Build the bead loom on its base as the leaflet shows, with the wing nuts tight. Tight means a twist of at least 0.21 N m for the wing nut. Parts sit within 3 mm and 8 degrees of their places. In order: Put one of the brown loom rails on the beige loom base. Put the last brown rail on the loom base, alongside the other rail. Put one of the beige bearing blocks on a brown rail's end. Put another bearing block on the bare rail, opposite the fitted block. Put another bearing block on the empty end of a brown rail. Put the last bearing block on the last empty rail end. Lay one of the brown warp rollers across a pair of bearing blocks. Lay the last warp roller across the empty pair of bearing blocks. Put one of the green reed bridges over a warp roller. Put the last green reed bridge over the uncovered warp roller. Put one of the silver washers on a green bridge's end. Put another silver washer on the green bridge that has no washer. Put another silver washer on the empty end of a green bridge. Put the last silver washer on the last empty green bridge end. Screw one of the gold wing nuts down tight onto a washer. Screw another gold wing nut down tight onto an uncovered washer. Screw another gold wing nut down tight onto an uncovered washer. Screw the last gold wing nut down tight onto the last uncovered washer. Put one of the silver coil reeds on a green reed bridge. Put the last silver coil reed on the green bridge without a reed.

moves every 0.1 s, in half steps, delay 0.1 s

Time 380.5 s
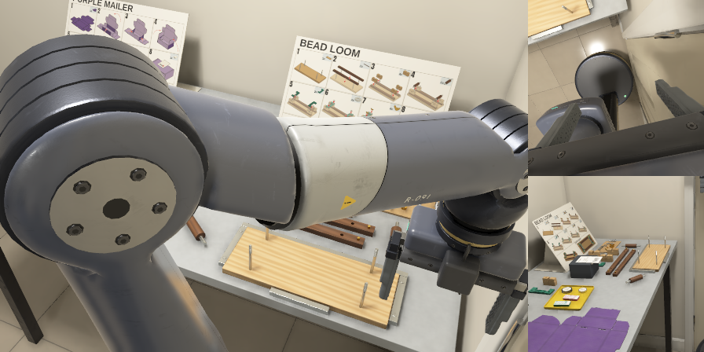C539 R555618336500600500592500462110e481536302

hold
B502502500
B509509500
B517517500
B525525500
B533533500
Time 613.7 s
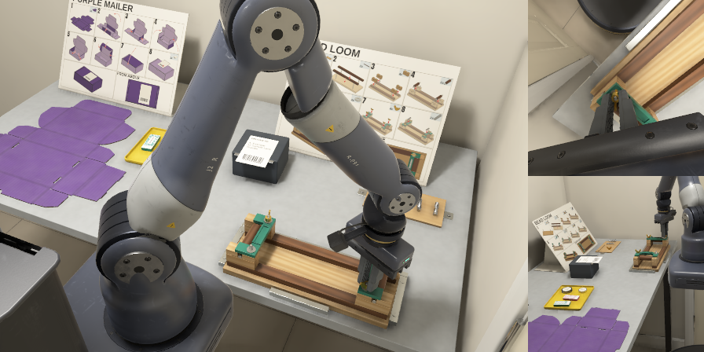C539 R553675389500600500444500583011e504548380

R500500498500524500500
hold
hold
R500500498500448500528
R500500498500400500500
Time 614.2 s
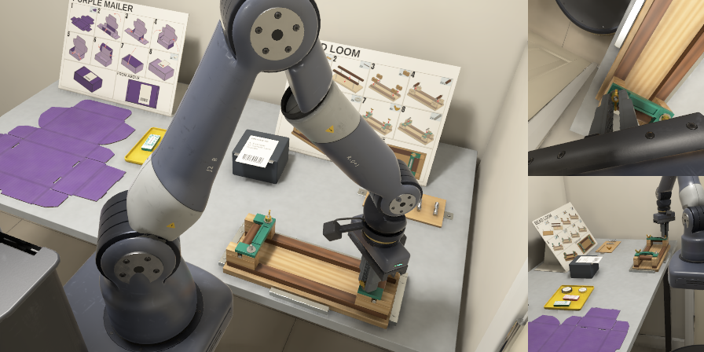C539 R553675389500600501457499590011e504548379

R498500498500382500500
R498498500500380500500
R500498500500380500500
R500500500502382500500
R498500500502382500500
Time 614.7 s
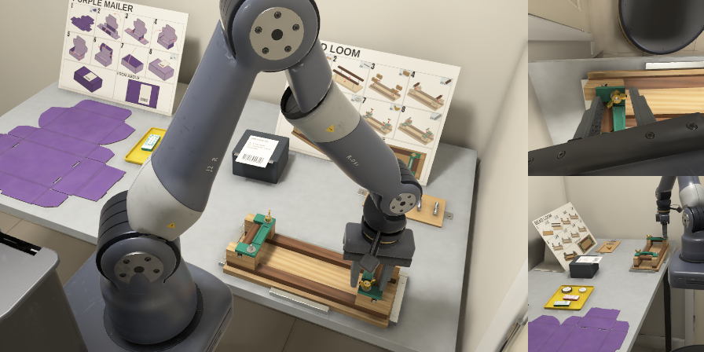C539 R553675389500600500400500502039e504548380

R498500500500382500500
R500500500500382500500
R500500500500382500500
R500498500500382500500
R498498500500382502500
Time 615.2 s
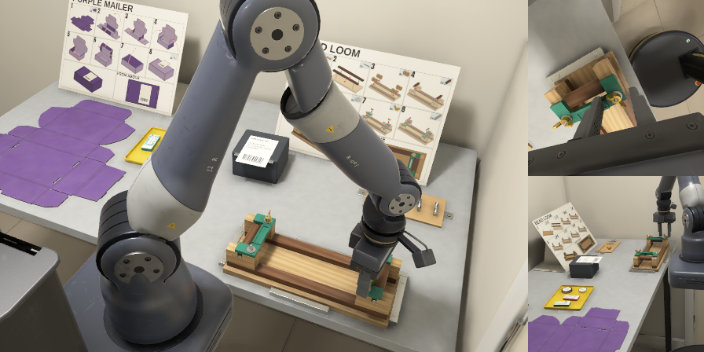C539 R553675389500600500454500411039e504548380

R498500500500380502500
R500500500502382500500
R500500500502382500500
R500500498500382500500
R498500500500384500500
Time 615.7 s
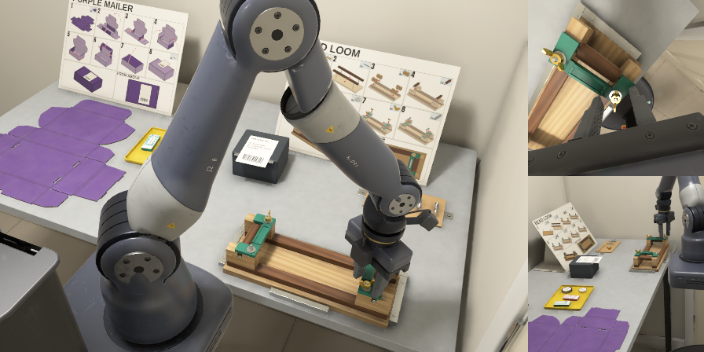C539 R553675389500600500560500420039e504548379

R498498500500382500500
R500498500500382500500
R500500500500382500500
R500500500500382500500
R498500500500382500500
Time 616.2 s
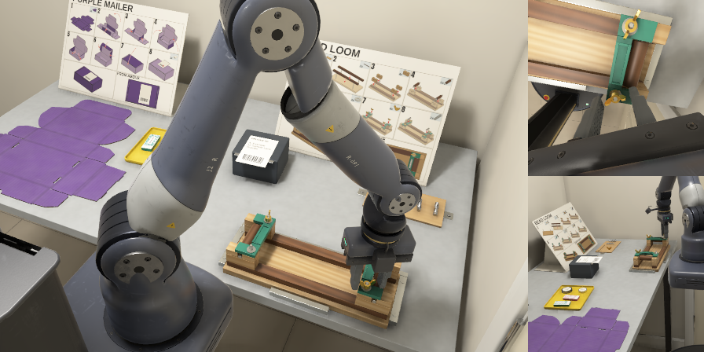C539 R553675389500600500595500531039e504548380

R498498500500382500500
R500498500500382500500
R500500498500382500500
R500500498500390502461
R498500500500430502500
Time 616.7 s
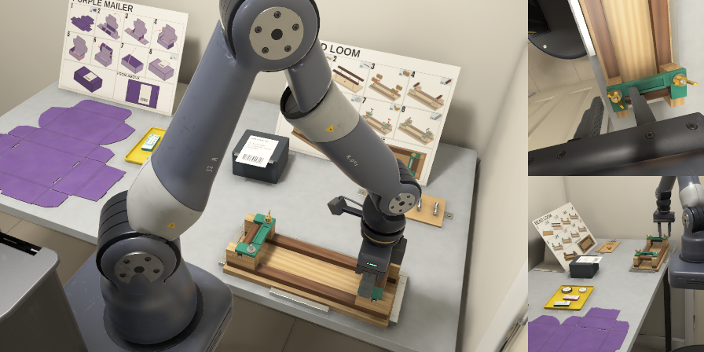C539 R553675389500600500526500597039e504548380

hold
hold
hold
hold
R500498500500508498500
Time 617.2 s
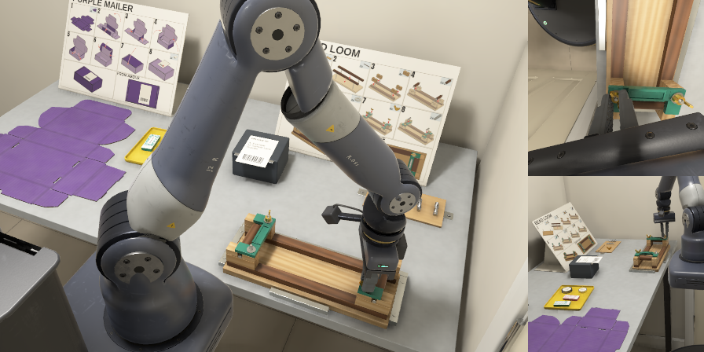C539 R553675389500600500506500600012e504548380

R500498500500550498500
R500498500500594500500
R500498500500614500500
R500498500500618500500
R500498500500620500500
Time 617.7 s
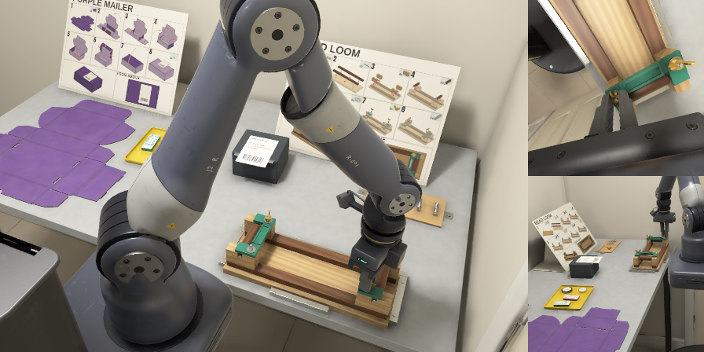C539 R553675389500600500569500573012e504548380

R500498500498618500500
R500500500498620500500
R500500500500618498500
R500500500500618498500
R500500500500618500500
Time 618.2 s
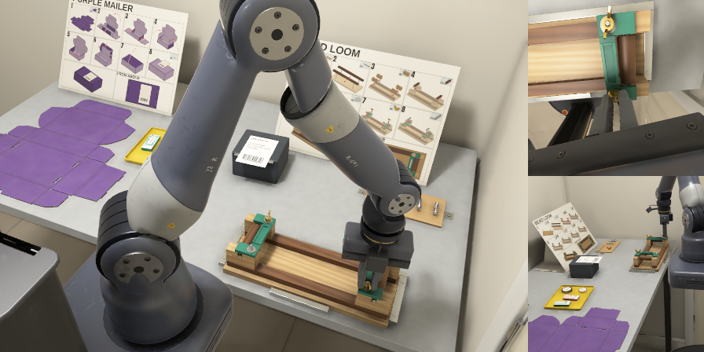C539 R553675389500600500595500469011e504548380

R500500500500618500500
R502500500500620500500
R502500500500620500500
R502500500500618500500
R502500500498616498500
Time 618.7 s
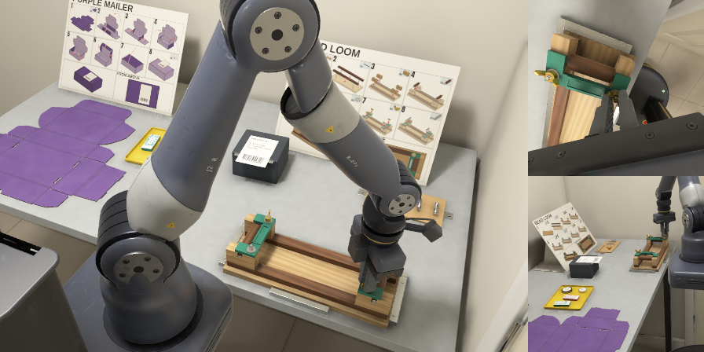C539 R553675389500600500514500401011e504548380

R502500500498618498500
R502500500500618498500
R502498498500618498500
R502498498500618498500
R502498498500618498500
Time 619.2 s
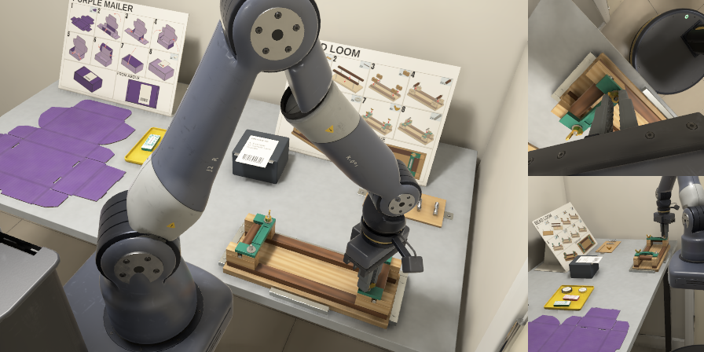C539 R553675389500600500417500444011e504548380

R502500498498618500500
R500500498498618500500
R500500498498620498500
R500500498498618498500
R500500498498618500500
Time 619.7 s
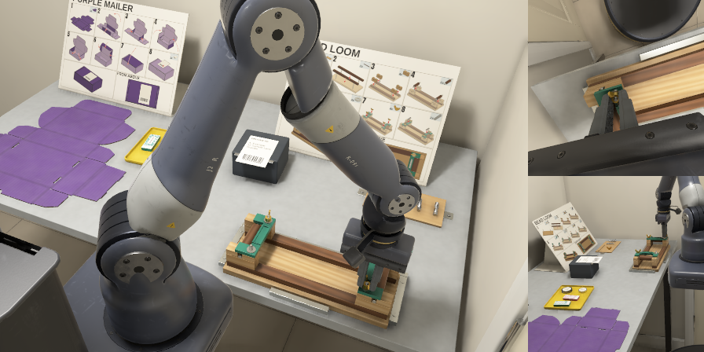C539 R553675389500600500414500551011e504548380

R500498498498610500500
R500498498498568500500
R500498498500524500500
hold
hold
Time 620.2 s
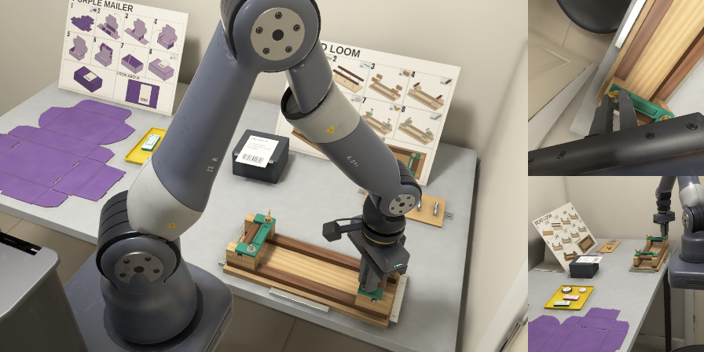C539 R553675389500600500462500592011e504548380

R500500500500500500500
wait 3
R500500498500448500528
R500498498500400500500
R498498500500382500500
R498500500500380500500
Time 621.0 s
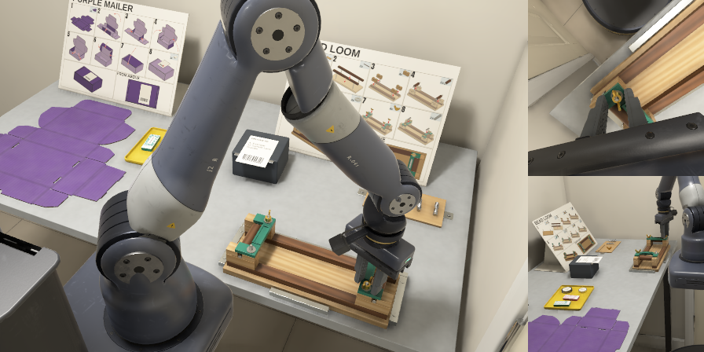C539 R553675389500600500424500565031e504548380

R500500500502380500500
R500500500502382502500
R498498500500384500500
R498500500500382500500
R500500500500382500500
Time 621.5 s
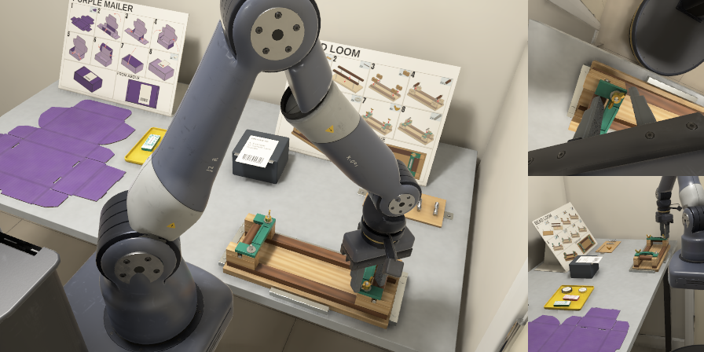C539 R553675389500600500409500459039e504548380

R500500500500382500500
R498498500500380502500
R498498498500382502500
R500500498502382500500
R500500500502382500500
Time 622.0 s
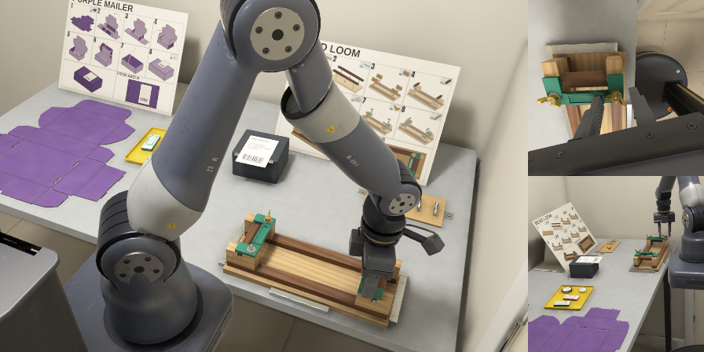C539 R553675389500600500497500400039e504548380

R500500500500382500500
R500500500500380500500
R498500500500382500500
R498498500500382500500
R500498500500382500500
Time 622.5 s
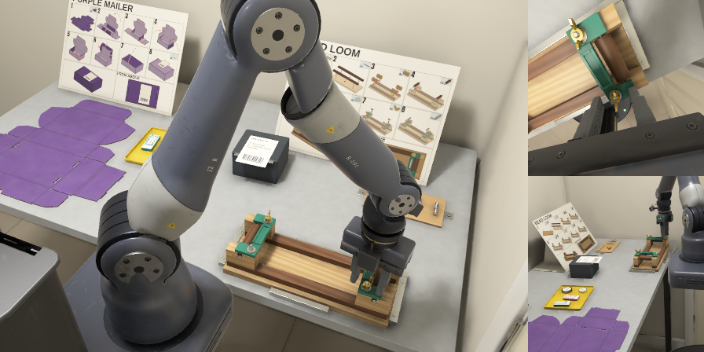C539 R553676389500600500589500454039e504548380

R500500500500382500500
R500500500500382500500
R498500500500382500500
R498498500500382500500
R500498500500382500500
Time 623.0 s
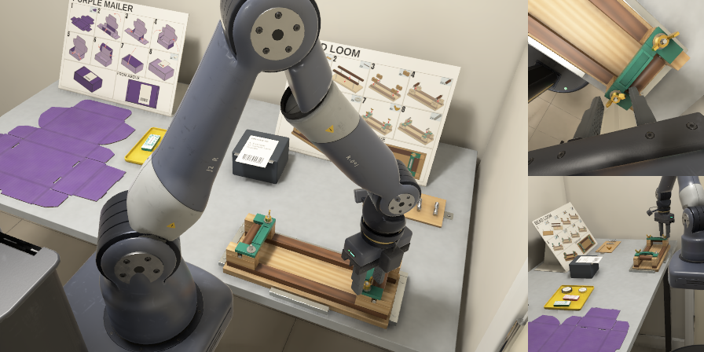C539 R553675389500600500580500560039e504548380

R500500500500382502500
R500500498500388502461
R500500498502432500500
hold
R498500500500496500500
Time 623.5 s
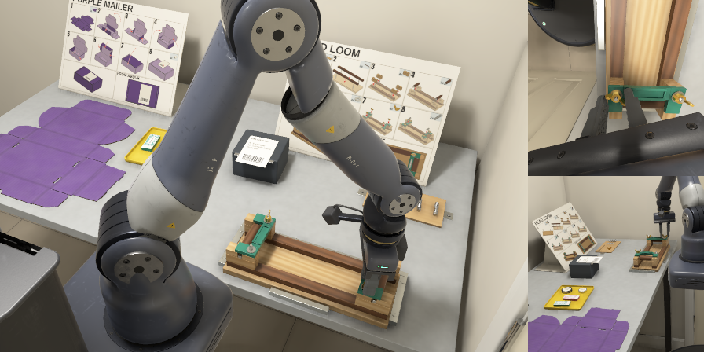C539 R553675389500600500506500600021e504548380

hold
hold
R498498500500510500500
R498500500500552500500
R498500500500596500500
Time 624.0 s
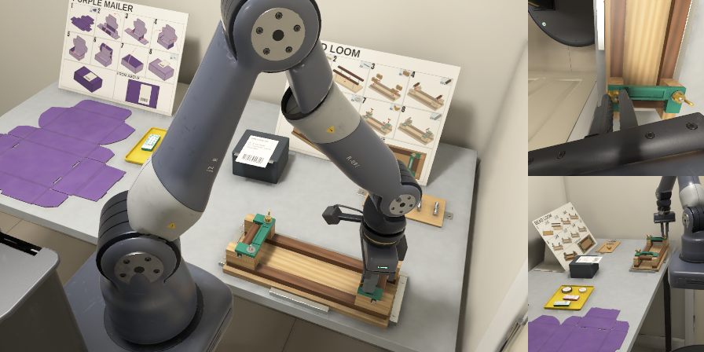C539 R553675389500600500513500599011e504548380

R498500500498614500500
R498500502498618500500
R498500502500620500500
R500500502500620500500
R500500502500618500500
